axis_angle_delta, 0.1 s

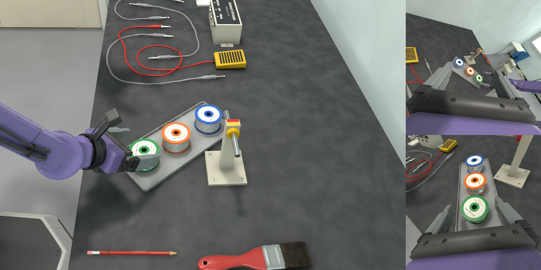R 504 66 64, 53 62 -57, 76 -65 1, 94. L 461 353 328, 70 -57 -43, -42 -82 40, 94. Camera 637 -466 705, 1 67 -74, 100 5 6

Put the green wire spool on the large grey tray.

right position: -1.9 -2.2 3.6; rotation: -0.01 0.58 0.82 0.1
left position: 0.0 0.0 0.0; rotation: 0.81 -0.07 0.59 0.1
